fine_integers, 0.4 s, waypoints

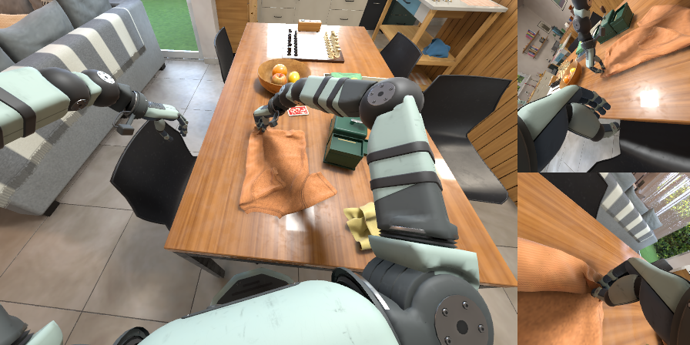R 663 -163 773, -1 0 -100, 78 62 -1, 0, tips 13 32 104, 15 45 106, 2 43 106, -11 45 103. L 578 122 885, -1 0 -100, -39 92 0, 26, tips 13 -20 104, 18 -58 105, 4 -59 105, -11 -60 102. Base. Head -14 55. Camera 125 -17 1276, 55 -14 -82, -24 -97 0
66268,-16339,77338,-13597,-28282,74,0,1336,3197,10440,1530,4493,10577,247,4326,10596,-1128,4455,10343,57814,12215,88479,6208,-30720,34,2581,1277,-2014,10411,1774,-5848,10529,356,-5861,10527,-1098,-5952,10195,0,0,0,-2438,9611

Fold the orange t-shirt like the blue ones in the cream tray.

66299,-16312,77510,-13594,-28283,63,4703,1291,1022,10481,1821,6842,10555,347,6826,10496,-1011,6845,10249,57817,12239,88479,6208,-30720,38,2608,1291,-2067,10414,1772,-5855,10527,360,-5812,10530,-1096,-5959,10191,8,-10,3,-2435,9611
